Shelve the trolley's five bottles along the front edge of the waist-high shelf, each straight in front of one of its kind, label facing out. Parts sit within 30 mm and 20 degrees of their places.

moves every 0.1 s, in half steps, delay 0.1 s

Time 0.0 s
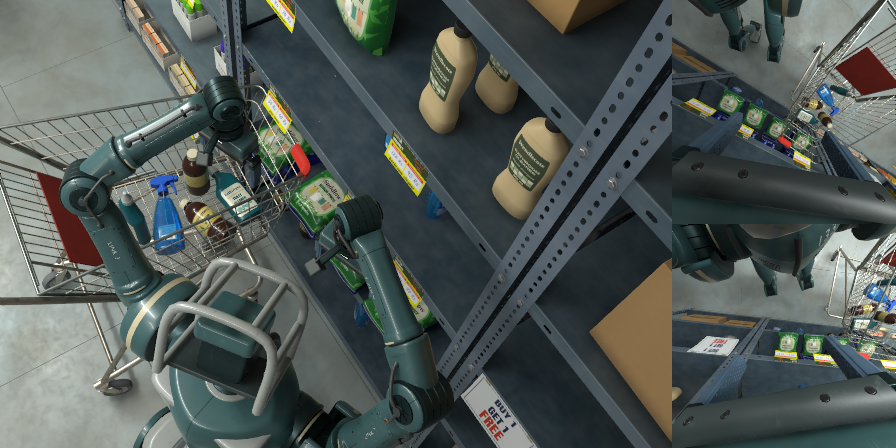C562 R533809385500600500421500561110e559785322 L475812443501600501421500561110e414791416

hold
B500502498
B499506494
B498512489
B498517483
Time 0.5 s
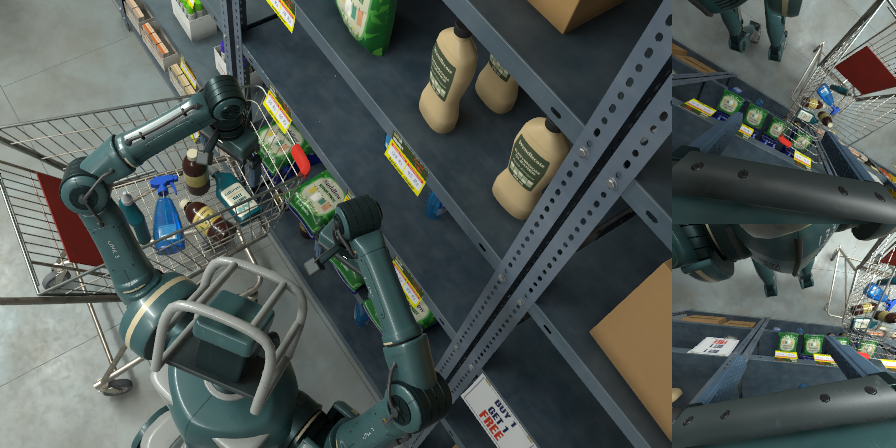C562 R533809385500600500421500562110e558785322 L475812444501600501421500562110e414791417

B498523477
B497528472
B496531469
B496534467
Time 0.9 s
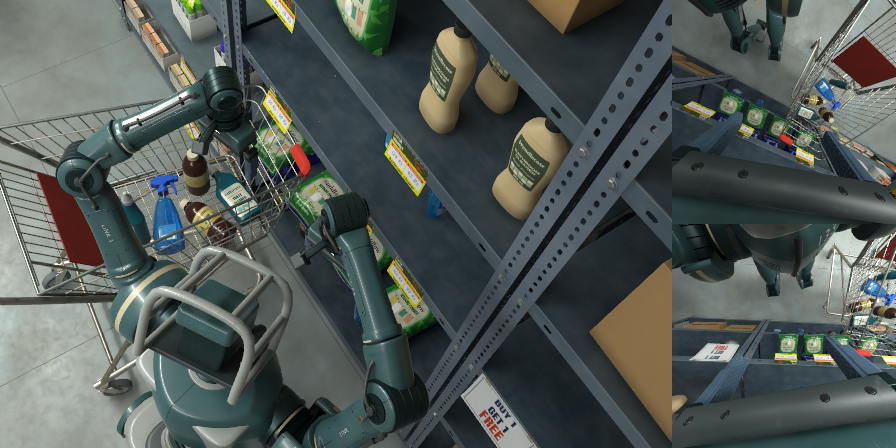C562 R527809386500600500426500567110e549785322 L474812450501600501426500567110e411791426

B496536465
B497536464
B497536464
B496535466
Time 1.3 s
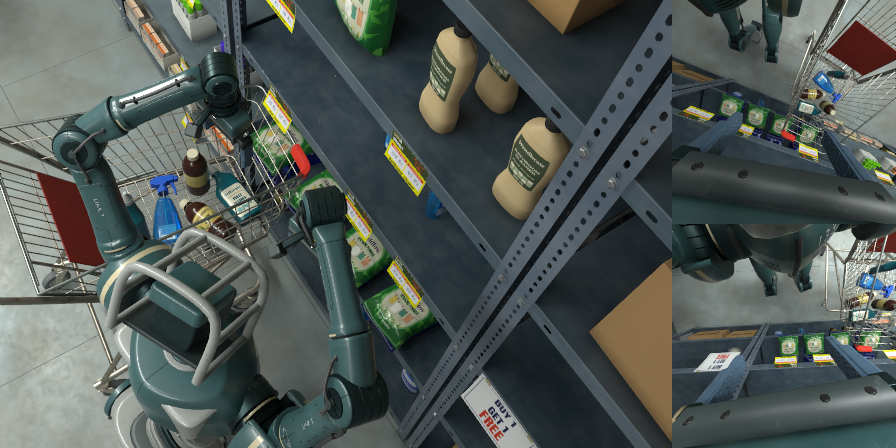C562 R518809389500600500433500575110e534785322 L472812458501600501433500575110e408791440

B496533468
B497529471
B498525475
B498520480
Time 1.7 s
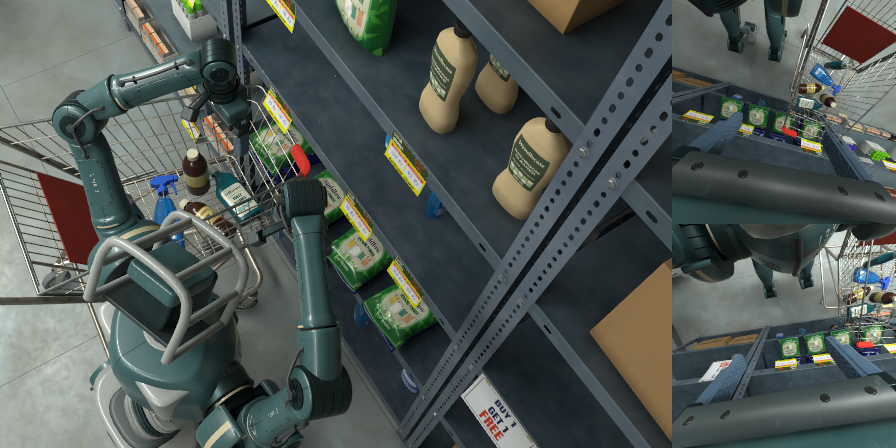C562 R511809393501600500441500580110e520785325 L472812465501600500441500580110e406791454

B498515485
B498509491
hold
hold
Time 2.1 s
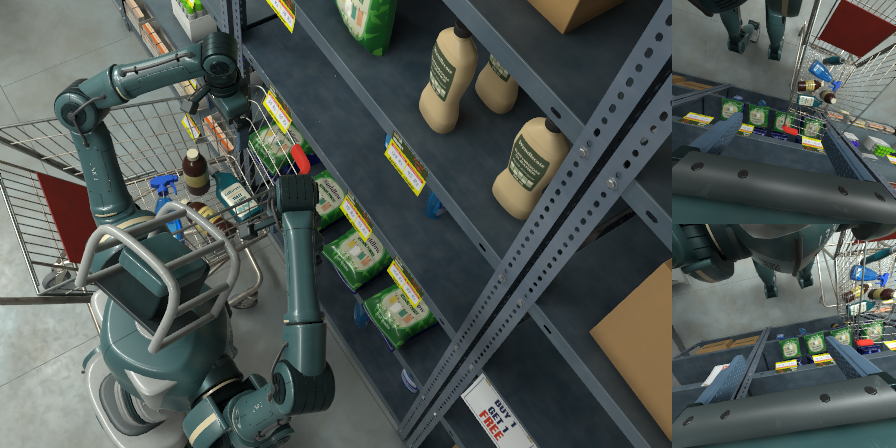C562 R508809394501600500444500583110e513785326 L472812468501600500444500583110e406791461

R502500498 L500500500500500500488
R505504495503500505500 L499506506501500496500
R510508492506498509500 L497514516502498490500e478518520
R521512486511498518500e547524466 L491526535505498483500e459532533
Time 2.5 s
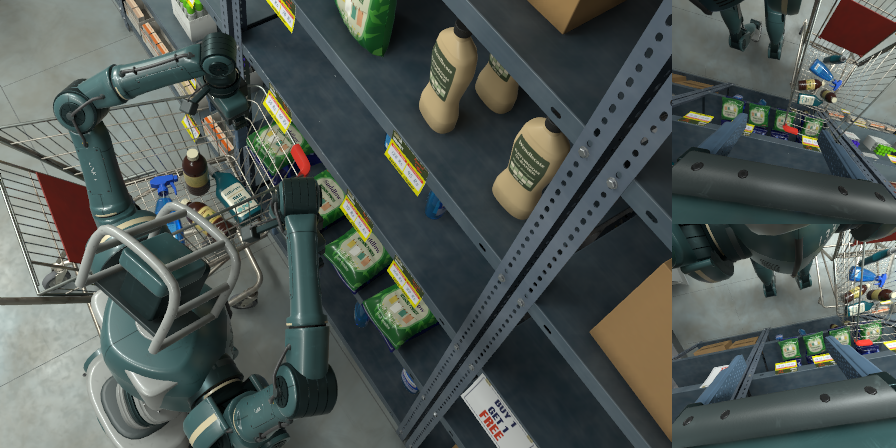C562 R509809393498600502444498583110e514786325 L472813469503600501444501583098e405792462

R530516481516500525500e567538458 L485540556510498479500e446546539
R537522478519506530500 L478552573512502482500
R539524479518508532500 L474558583511506486500
R541524479518512532500 L469560588512508490500
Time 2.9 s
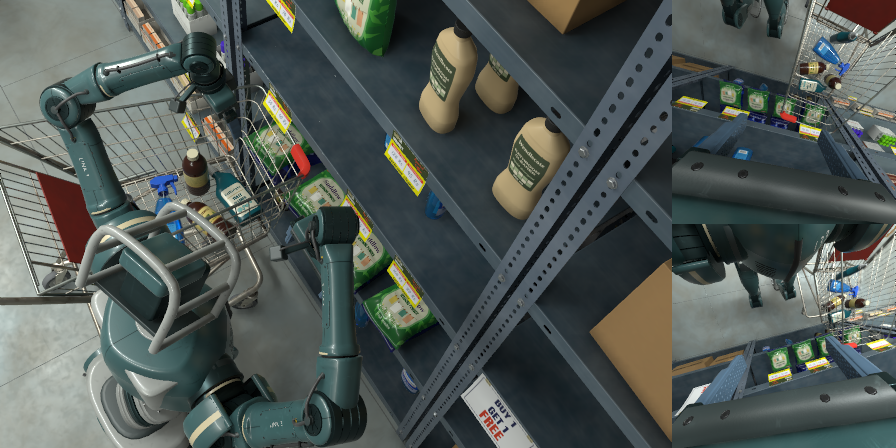C562 R516813389480597514447477582110e526793317 L468822481517598508444503583098e395801470

R541522479516514532500 L469562588516510493500
R541522479514518531500 L468564585515512497500
R538520481513520531500 L468562584514512501500
R538518481511522530500 L466564583515514505500
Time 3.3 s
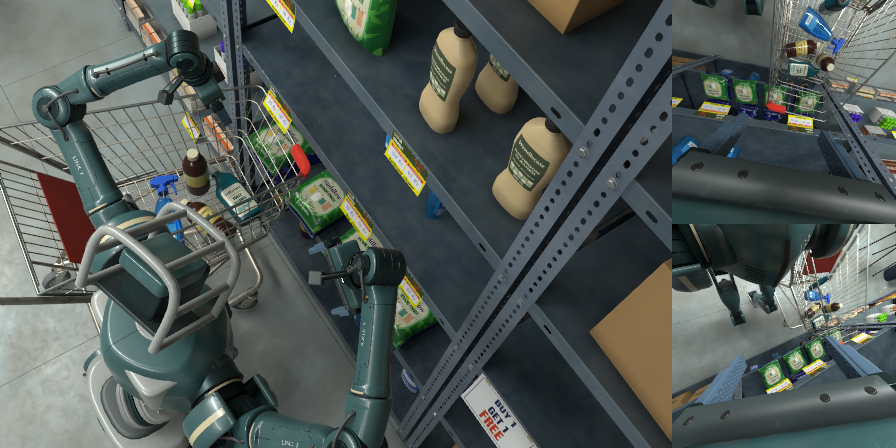C562 R524818385461587529465457583110e535804305 L462835500522596516450497587098e385815478

R538518481511524530500e513544452 L466566581517516507500
R536518480509524528500 L467568579517518509500
R536516480507526526500 L467568579516518511500
R539514479507528528500 L467572579515518515500
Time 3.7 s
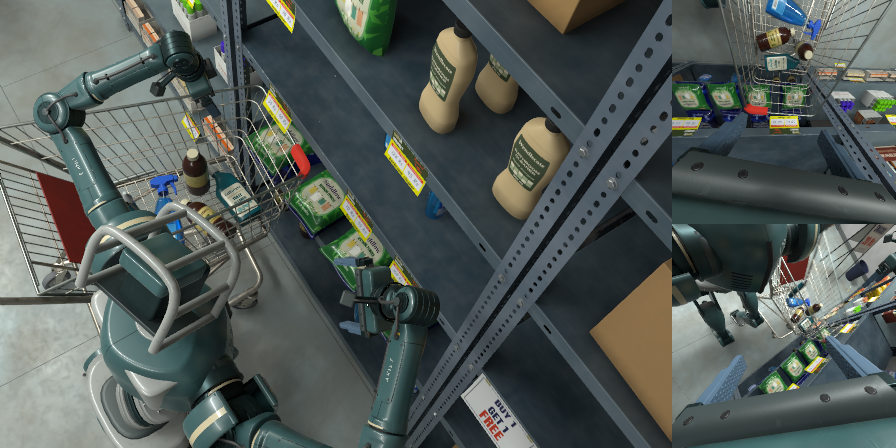C562 R532822381449575543490445583110e539814295 L455850518520595525462484591098e381830484

R537514478507528528500 L466574575515520517500
R535514478507526526500 L466576571515520517500
R534512480505526525500 L467578569515520519500
R534510480505528525500 L466584563512520521500
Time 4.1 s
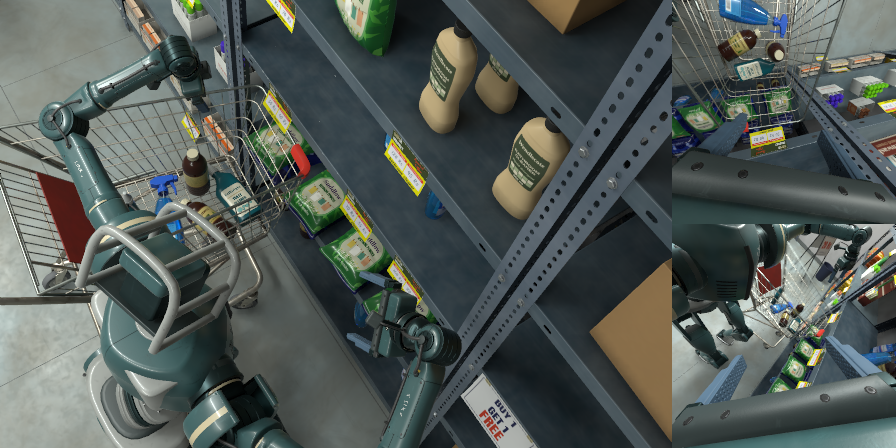C562 R540825376446561558518441579110e540824285 L448866534512594533478471593098e379844487

R535510478505528525500 L467586557510518522500
R535510476505528525500 L468590551506516522500
R535510476505530525500 L469596543502516521500e498552498
R533508476505530525500 L472600531497512518500e500538498
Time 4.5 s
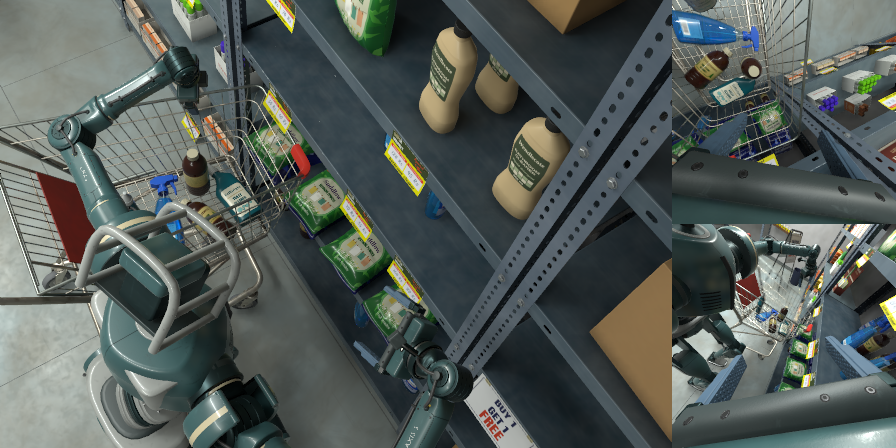C562 R547828371449548571546445570110e538834278 L441885545502593537495463593098e380859489

R533506474505528525500 L474606520491506517500
R533506474505528525500 L479606504484500509500
R534506472505530525500 L481606492477494504500e504516501
R532504471505528525500 L487600483472488499500e510528502
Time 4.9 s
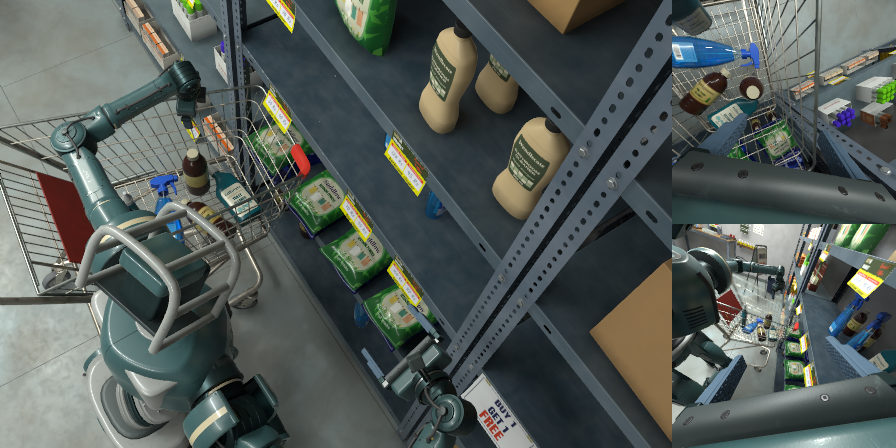C562 R554829366458536583569453555110e535844271 L436908548494596528502472596098e379865489

R532504471507528526500 L494592478471482494500e512538500
R532506471508528524500 L501580476471482491500
R533504467508530524500 L502570478476482489500
R533502467507530526500 L501560484483488491500
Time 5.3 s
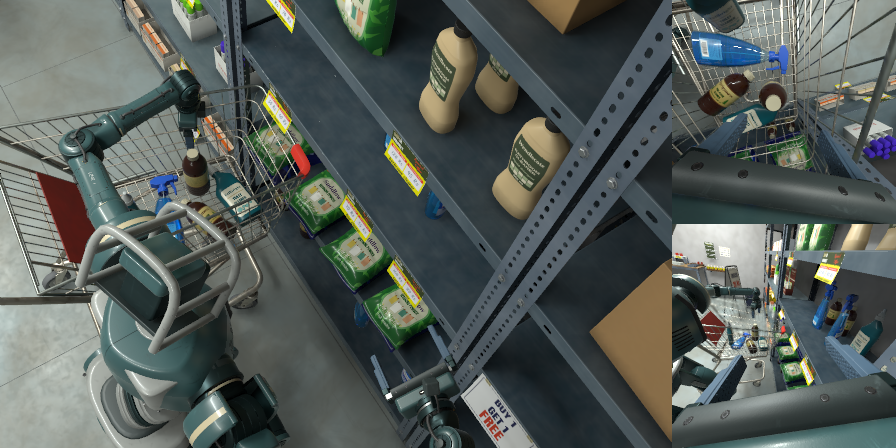C562 R561830359471524593587465536110e531855266 L435927544497600507490493599098e382872489

R531502467507528526500 L502554490491494494500
R529504467508528524500e472536485 L501542494
R529502467508530524500 L500528498
R526502468506528523500 L498514500
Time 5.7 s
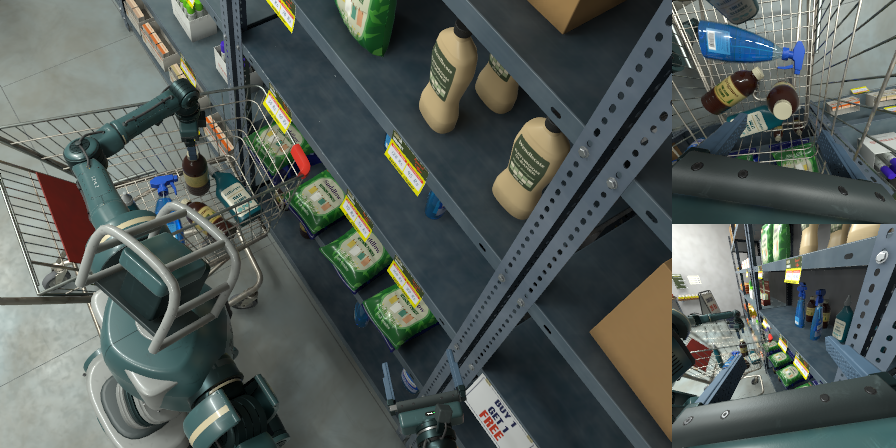C562 R568831352489514598597481514110e525865262 L435938542500600500486500599098e383879488

R524502470506526522500
R519504477505522517500 L500500500
R514504482503518515500
R508504487502512511500
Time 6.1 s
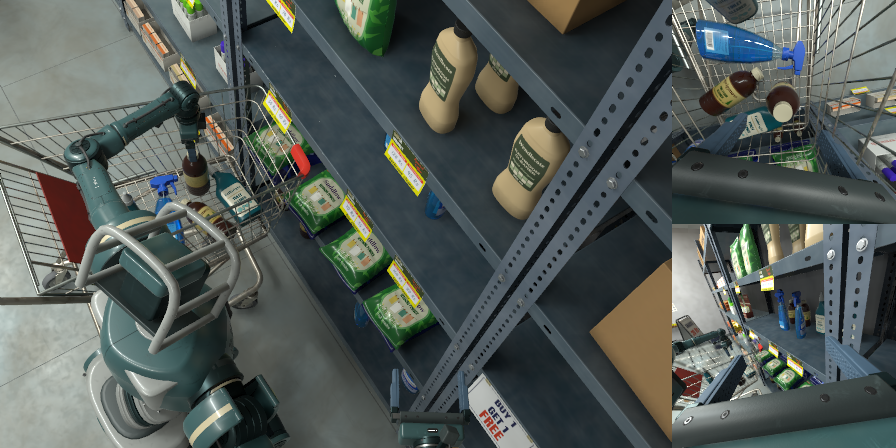C562 R572831346505510599600496495110e519871260 L435939541500600500486500599098e383880487

R506504491503506507500
R503504494
hold
hold
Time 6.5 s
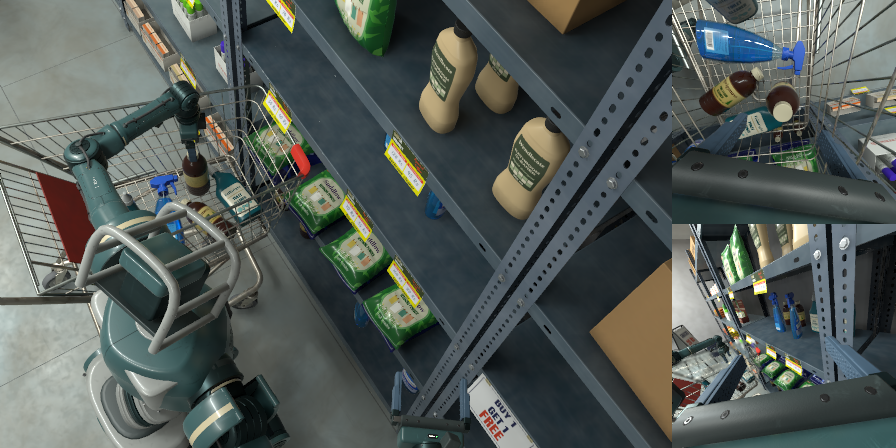C562 R573832344509508599600500491110e517873259 L435939541500600500486500599098e383880487

hold
hold
hold
L502500502
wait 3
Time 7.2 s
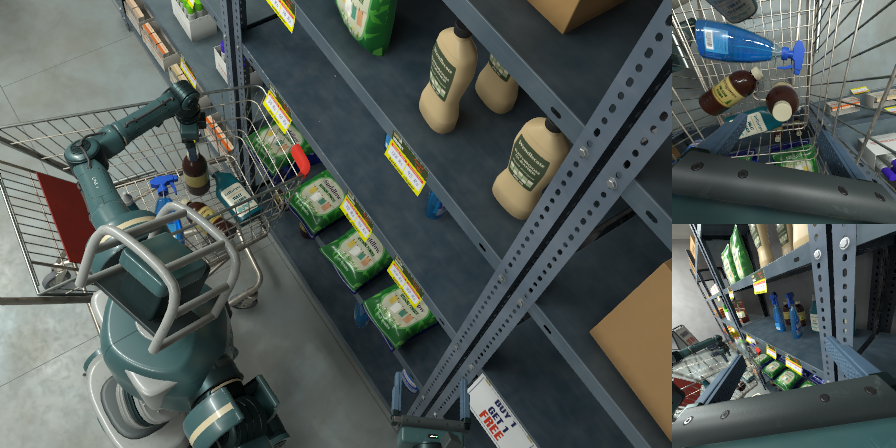C562 R573832345509509599600500491110e517873259 L435939542500600500486500599098e383880487

L500516498
L500536498
L498560498
L500576498
L500582498
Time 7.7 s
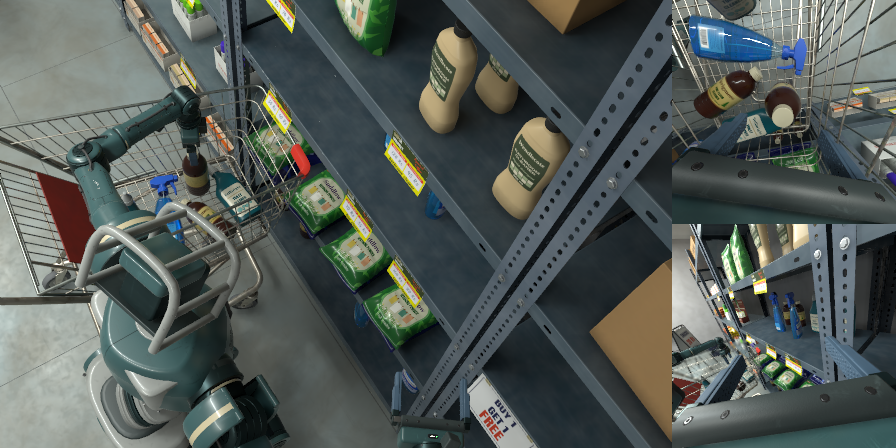C562 R573832345509509599600500491110e517873259 L435946541500600500486500599098e384883487

L500576500
L500562500
L500548500
L500534502
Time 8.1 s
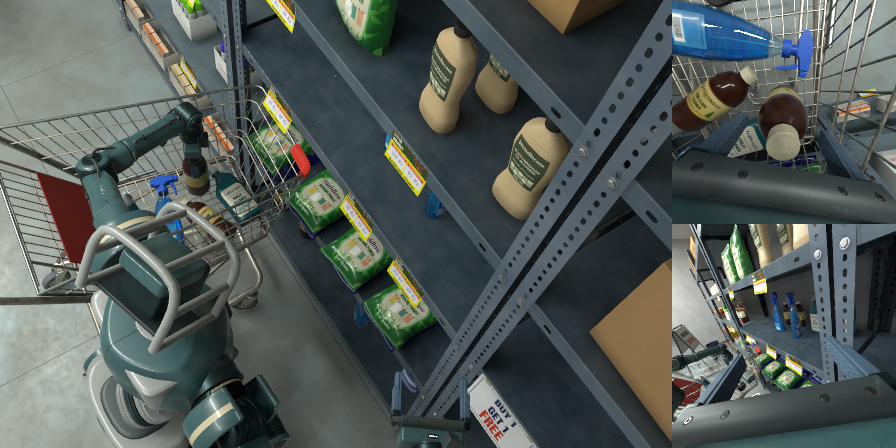C562 R573832345509509599600500491110e517873259 L435962541500600500486500599098e388891485

L500524500500498500460
L500512502500498500460
L500506500500500500462
hold
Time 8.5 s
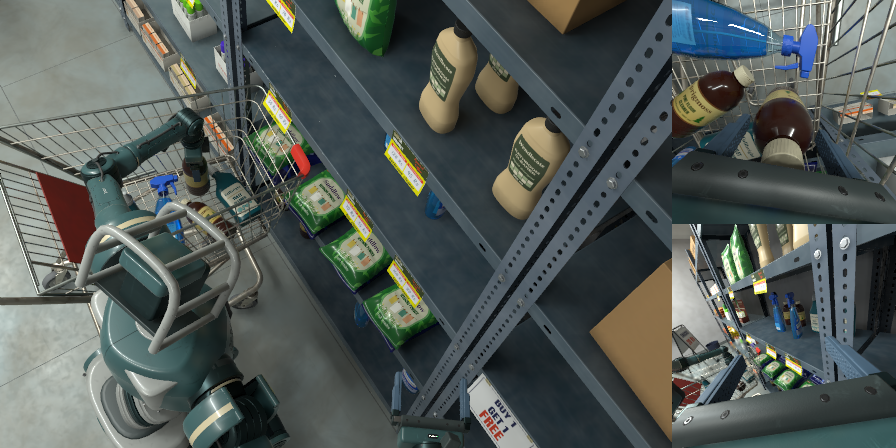C562 R573832345509509599600500491110e517873259 L435967541500600500485500599086e390894484

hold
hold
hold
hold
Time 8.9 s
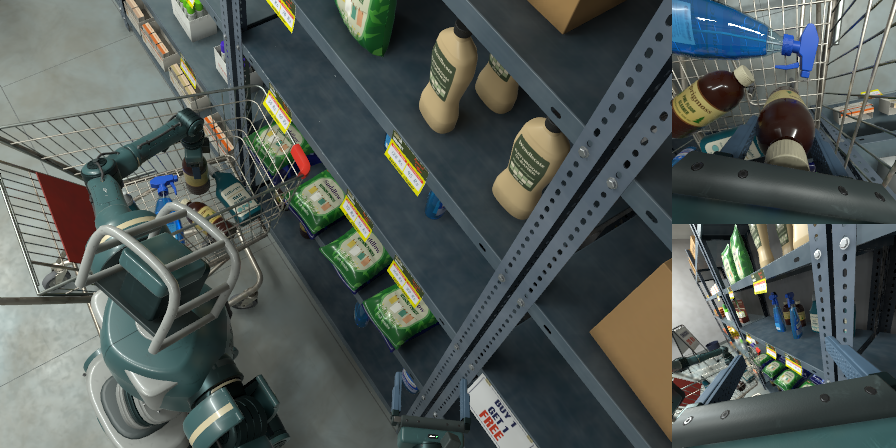C562 R573832344509509599600500491110e517873259 L436968541500600500485500599068e390894484

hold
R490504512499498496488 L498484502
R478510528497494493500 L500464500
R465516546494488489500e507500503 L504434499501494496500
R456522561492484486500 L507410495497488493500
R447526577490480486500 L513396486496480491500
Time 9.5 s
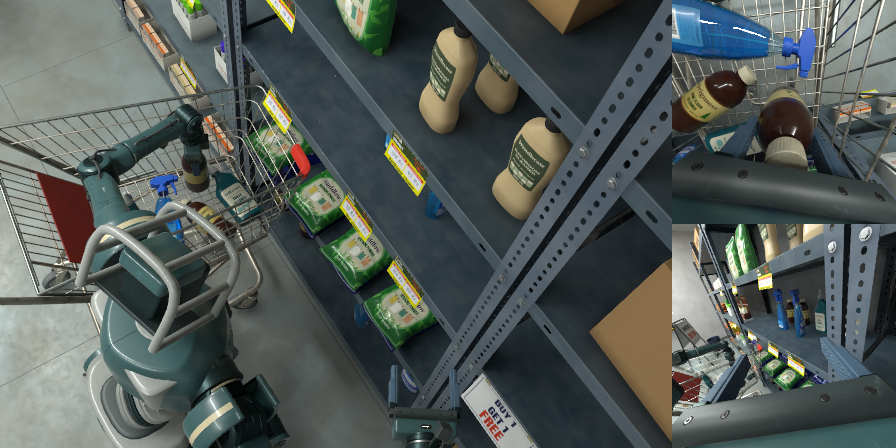C562 R569834350505511599600495496098e518872260 L436961541501600500484500599068e387891485

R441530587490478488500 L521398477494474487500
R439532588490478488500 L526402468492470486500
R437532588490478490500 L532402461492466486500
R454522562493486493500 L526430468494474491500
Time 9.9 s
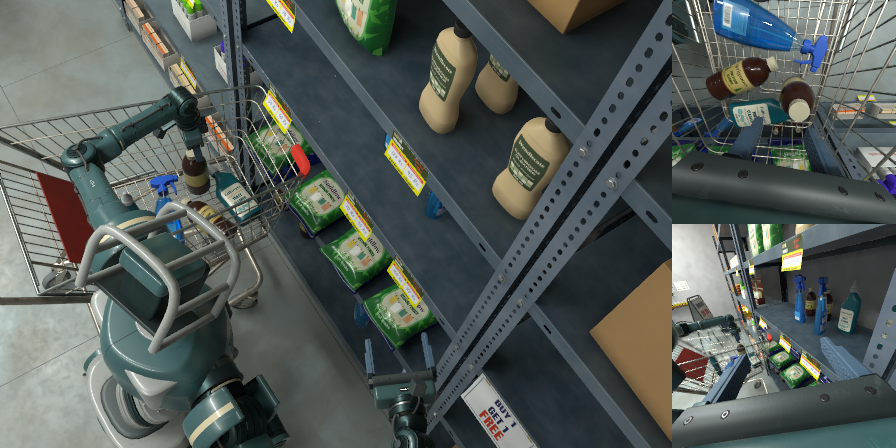C562 R557840368491518598598485512098e523866261 L439938537510600498466505594057e380880485

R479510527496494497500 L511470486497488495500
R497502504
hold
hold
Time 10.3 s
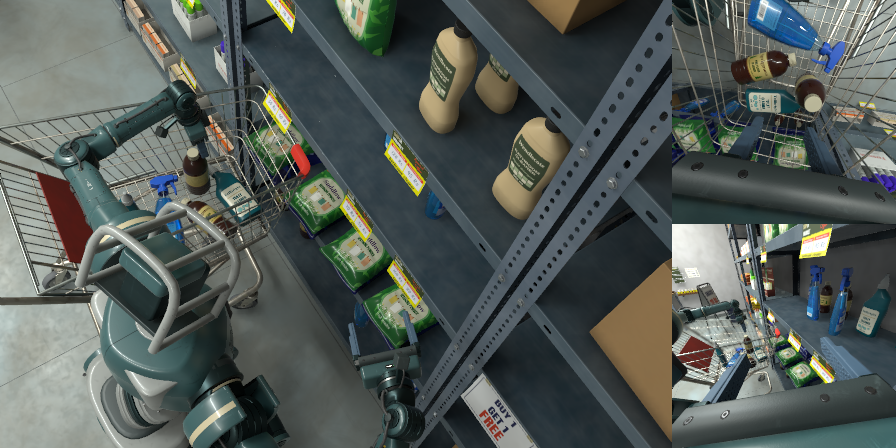C562 R551843376485522596597483519098e527861263 L442929533514599497455509589057e378878485

R500500500 L500500500
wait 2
L495514505502504502540
L490532510503510505540
L480556521504518509536
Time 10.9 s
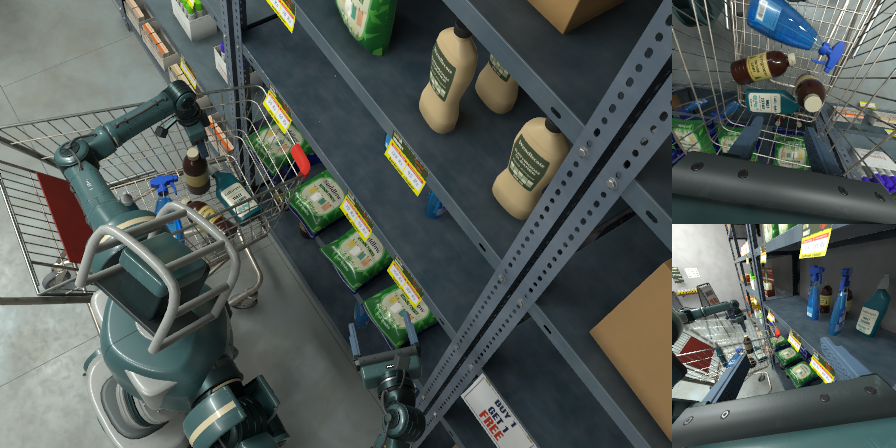C562 R551843376485522596597483519098e527861263 L442930533514599497456508590062e378878485

L470574529506524513500
L466584538507528516500
L469586537505526515500
L479582525502516511500
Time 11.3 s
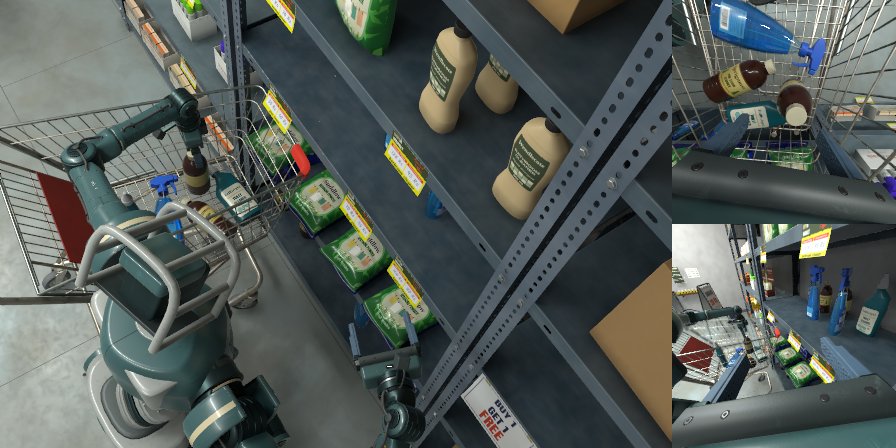C562 R551843376485522596597483519098e527861263 L437945539505600499472502596098e382882486

L492576511
L498564502
L500552500
L500534500
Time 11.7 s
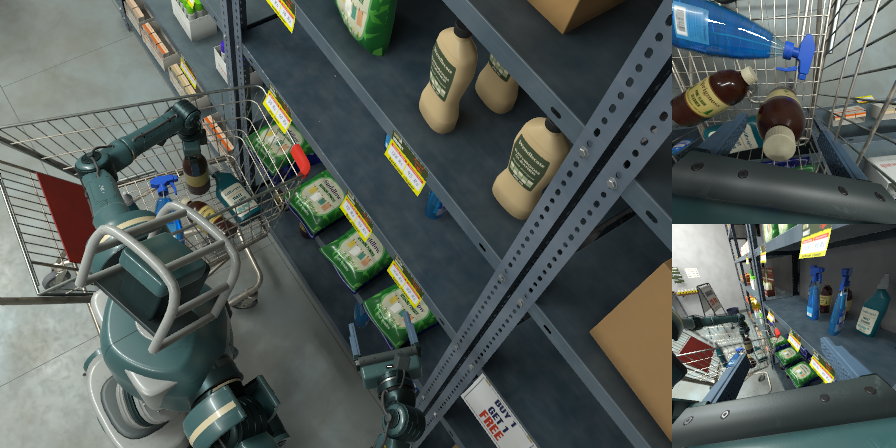C562 R551843376485522596597483519098e526861263 L434961542500600500479500598098e388890485

L500520502502500500460
L500512502500500500460
L500506500500500500462
hold
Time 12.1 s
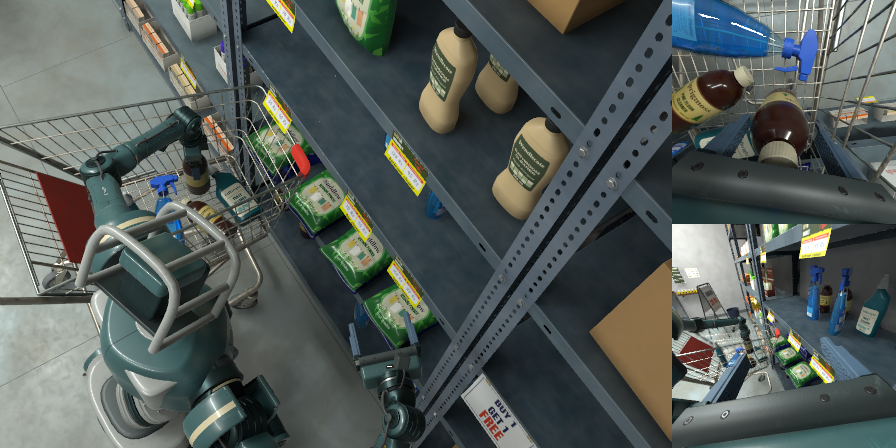C562 R551843376485522596597483519098e527861263 L434967542500600500479500598086e390893484

hold
hold
hold
hold
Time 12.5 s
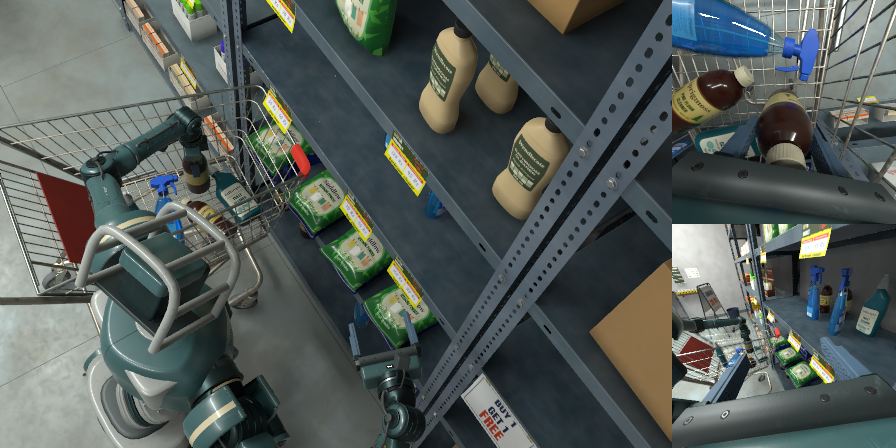C562 R551843376485522596597483519098e526861263 L434967542500600500479500598068e390893484

hold
R492504511500498500500 L500484502
R479510525498494500500 L500464500500498500500
R466518542496488499500 L504432501501492496500
R457524557496482497500 L507406497501486494500
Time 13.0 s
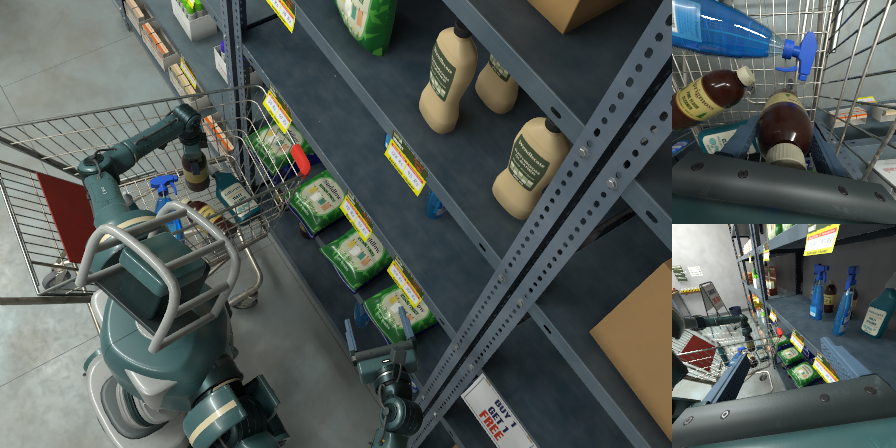C562 R548844380482523596596483522098e528860264 L434962542500600500477500597068e388892485

R446530569494480497500 L512390492504476491500
R441534576494480497500 L519388487503468486500
R437536578494482499500 L524394480503466484500
R435538577494484499500e549440566 L531400473501464484500
